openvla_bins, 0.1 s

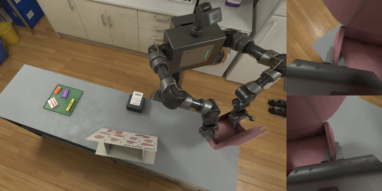R 424 283 1117, 20 78 60, -92 36 -17, 9. L 626 203 1156, 19 77 61, -91 37 -18, 9. Base. Camera 1261, -2 -47 -88

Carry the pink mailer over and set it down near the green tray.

128 128 128 128 128 128 15 128 128 128 128 128 128 16 122 128 138
